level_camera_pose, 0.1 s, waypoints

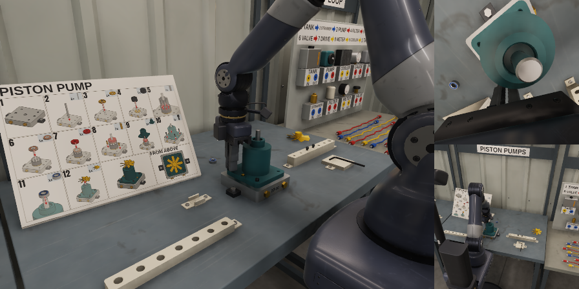R 40 296 658, 0 100 0, 41 0 -91, 9. Base. Camera 352, 0 34 94, 100 -1 0
R510574414500600500541500409009 B500500500

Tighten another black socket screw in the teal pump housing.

R510574415500600500495500400000
